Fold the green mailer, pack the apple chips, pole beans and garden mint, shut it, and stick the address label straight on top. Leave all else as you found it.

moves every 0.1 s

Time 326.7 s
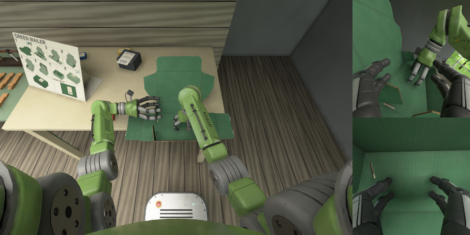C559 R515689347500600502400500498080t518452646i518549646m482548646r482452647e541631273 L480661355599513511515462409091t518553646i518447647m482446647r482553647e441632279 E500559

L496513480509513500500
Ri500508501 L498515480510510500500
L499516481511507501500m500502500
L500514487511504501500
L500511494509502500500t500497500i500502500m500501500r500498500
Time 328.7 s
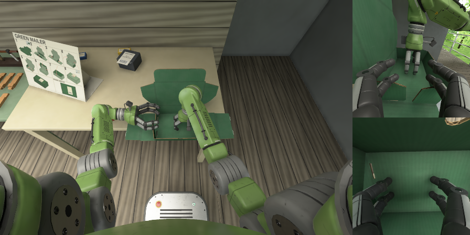C559 R515689347499600502400499498080t518452646i518548647m482548646r482452647e541631274 L478668348599514500501491400068t518542647i518458647m482465646r482542646e439633280 E500559

L500507502500500500500t500497499i500503499m500501500r500496500
Ri500507501 L500507502501500499500t500497500i500504500m500502500r500496500
L500507502501500499500t500497500i500503500m500502500r500496500
L500508502502500500500t500497500i500503500r500497500
L500508501502500500500t500497500i500503500m500502500r500497500
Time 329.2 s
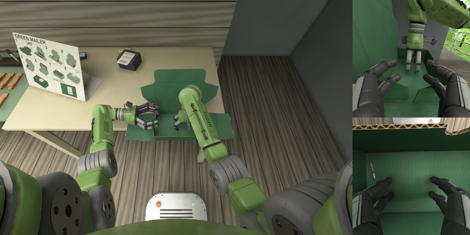C559 R515689347499600502400499498080t518452646i518549647m482548646r482452647e541631274 L478669348599514500501496400058t518537646i518463646m482470646r482535646e439634281 E500559

Lt500497500i500503500r500498500
Lt500497500i500504500m500501500r500498500
Lt500497500m500502500r500498500
Lt500497500i500503500m500502500
Lt500497500i500503500m500502500r500499500
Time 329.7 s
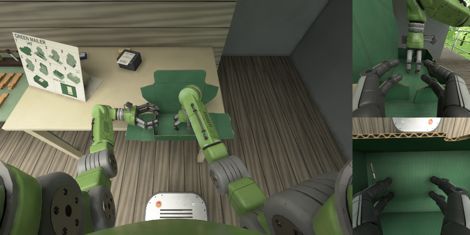C559 R515689347499600502400499498080t518452646i518549647m482548646r482452646e541631274 L478669348599514501501497400049t518532646i518467646m482473646r482530646e439634280 E500559

Lt500497500i500503500m500502500r500499500
Li500503500m500503500r500498500
Ri500506500 Lt500498500i500503500m500503500r500498500
Lt500498500i500503500m500503500r500498500
Lt500498500
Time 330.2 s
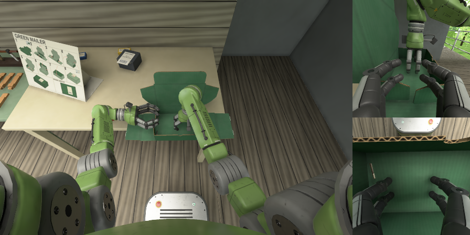C559 R515689347500600502400500498080t518452646i518549646m482548646r482452646e541631274 L478669348599514501501497400041t518529646i518472646m482476646r482527646e439634280 E500559

Lt500498500i500502500r500498500
Lt500498500i500502500m500503500
R500518496498501500500 Lt500498500i500502500
Ri500506502 L501505501500500500500t500498500i500502500r500499500
L501505501501500500500t500498500i500502500m500502500r500498500
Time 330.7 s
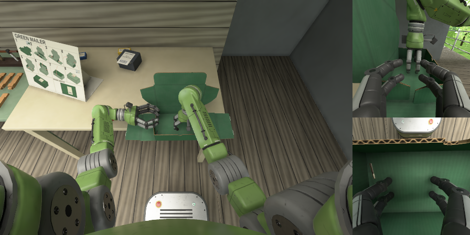C559 R515689347500600502400500498080t518452646i518549646m482548646r482452646e541631274 L478669348599514501501497400035t518526646i518474646m482477646r482525646e439634280 E500559

Lt500499500i500501500m500497500r500501500
Ri500506502 L500505501m500497501r500501501
Rr500507502 Li500499500m500497501r500502501
Lm500497501
R500518496
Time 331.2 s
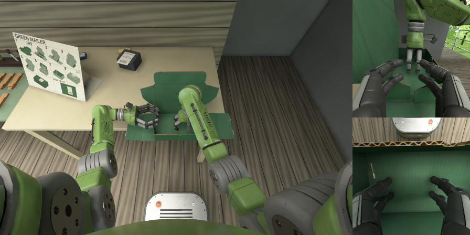C559 R515689347499600501400499498080t518452646i518548647m482548646r482452647e541631274 L478669348599514501501499400034t518525646i518475646m482475647r482525647e439634280 E500559

Ri500506501
hold
R500514496t500497500i500509500m500503500r500504501
R500495496t500491500i500516500m500509500r500497502
R501472496t500490500i500519499m500509500r500493502 Lr500502500
R504450499i500508499r500491500
R509445498i500498499m500503500r500494498 Lm500495500
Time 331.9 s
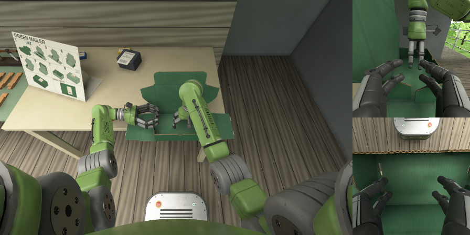C559 R516678345500600501400500499106t518442646i518564646m482557646r482446648e541627272 L478669348599514501501499400034t518525646i518475646m482477646r482526647e440634279 E500559

R519451497500501502500i500494500r500496498
R530461496500502504500 Lm500495501r500500499
R543479493500503507500 Lm500495501r500499500
R553494490501503510500 Lm500494501
R559502489501503511500
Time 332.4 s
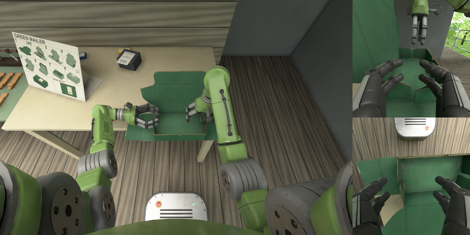C559 R533661342490599503401490501101t518442646i518559646m482558647r482442647e548621267 L478669348599514501501499400034t518525646i518475646m482476646r482525647e440634279 E500559

R559503490501503511500e518506485
R558504490501503510500e516504490 Lm500495501
R557505490501503510500e515502494
R554511489501503510500e515503497
R551521488501503510500e515509498 Lm500495501e500501501
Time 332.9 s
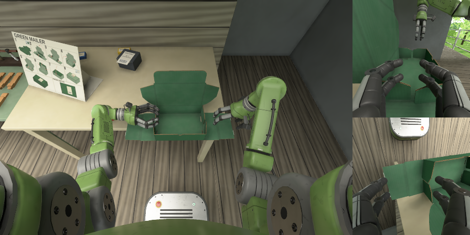C559 R562663336470595506405470506101t518442646i518559646m482558647r482442647e557623262 L478669348599514501501499400034t518525646i518475646m482475646r482525647e440634279 E500559

R546531488501503509500
R542538487501504508500
R540541487501504508500
R539542487501504508500
R538542488502504509500
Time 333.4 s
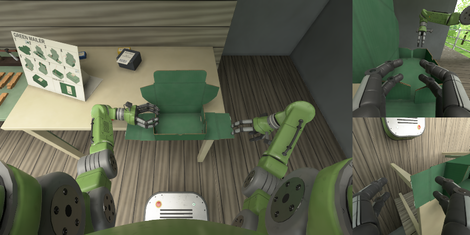C559 R584680330454588510412453511101t518442646i518559646m482558647r482442647e566629263 L478668348599514501501499400034t518525646i518475646m482475647r482525647e440634279 E500559

R535544489501504509500
R521549492501503511500
R504552496500501512500
R490546499500500510500
R482536500500500507500 L500505499499501499500m500496501
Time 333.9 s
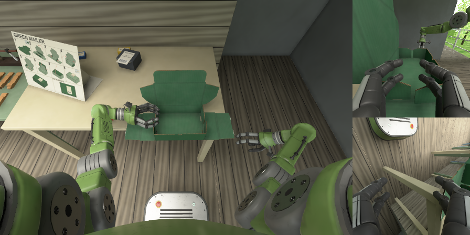C559 R592704326436576513425435513101t518442646i518559646m482558647r482442647e577634268 L477668348599515501501499400034t518525646i518475646m482475647r482525647e439634279 E500559

R476521500500501504500 L500505499
R475509500
R483502500 Lm500496501
R493501500
R499501501 Lr500501500
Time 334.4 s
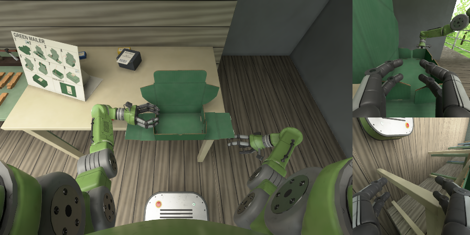C559 R583709326434574514428432513101t518442646i518559646m482558647r482442647e573637267 L478668348599514501501499400034t518525646i518475646m482474647r482525647e440633280 E500559

hold
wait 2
R499500499
hold
hold
R500501499
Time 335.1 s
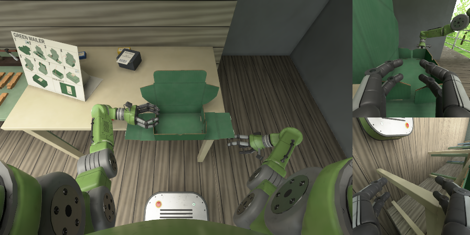C559 R583709326434574514428432513101t518442646i518559646m482558647r482442647e573637266 L478668348599514501501499400034t518525646i518475646m482475647r482525647e439633280 E500559

Lm500497500
R500501500
R500496500t500501500i500498500m500499500r500501500
R499485500t500509501i500486501m500487501r500513501
R497474500t500520501i500471500m500471500r500529500
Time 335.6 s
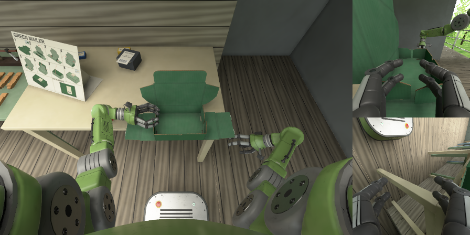C559 R583706326434574514428432513094t518444646i518555647m482554647r482445647e572637265 L478668348599514500501499400034t518525646i518475646m482475646r482525647e439633280 E500559

R493464500t500533497i500454493m500454493r500546493 L500505499499500500500
R490458502499497497500t500531494i500458489m500459489r500542489
R488452504499491491500t500488500i500519501m500523500r500481501
R484451506498487486500t500479503i500532505m500540505r500468505
R478452506497486484500m500546503
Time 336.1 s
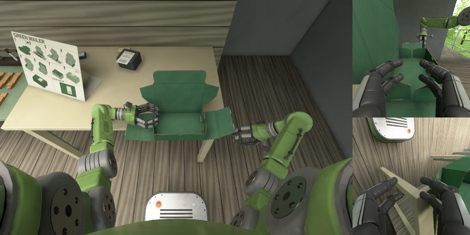C559 R578683327443582507418442506061t518459647i518535647m482536647r482465647e565629263 L478668348599514501501499400034t518525646i518475646m482475646r482525647e439633280 E500559

R472456513496487483500t500507500i500499500m500514500r500501500e485471505 Lm500496500e500501501
R468461525496488481500t500505500i500497500m500506499r500503500e487470515 Lm500495500r500499499e500502501
R464466535497492480500t500501500m500498500 Lm500496501
R460472537500499479500t500499500m500490500
R459478534502503479500i500500499m500488500r500500499
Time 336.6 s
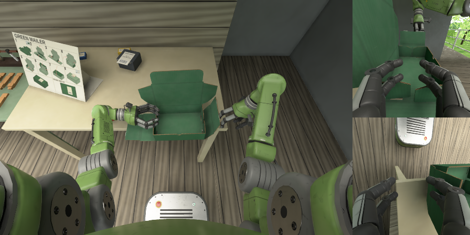C559 R562665339475597496403475496064t518460647i518539647m482548647r482461647e558618269 L478669348599514501501499400034t518525646i518475646m482475646r482525646e439635279 E500559

R459483530504504480500t500504499i500495499m500498500r500505499
R461488523503503484500t500513498i500483497m500490499r500517497 Lr500501501
R463494512502502490500t500500499i500501500m500498500r500499500
R465502503501501495500t500496501i500506501m500498500
R467512500
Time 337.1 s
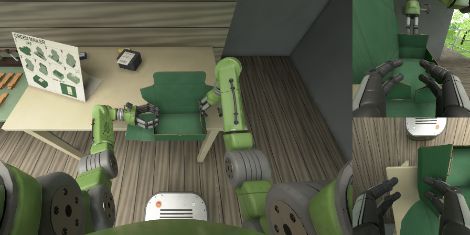C559 R543659349500600500400500500056t518463646i518535646m482536646r482465646e548616275 L478670348599514501501499400034t518525646i518475646m482475647r482525646e440635279 E500559

R471521500m500503500 Lm500495501
R477528500t500499500i500504500m500504500 Lr500501501
R484527499
R492516499i500505500m500505500
hold
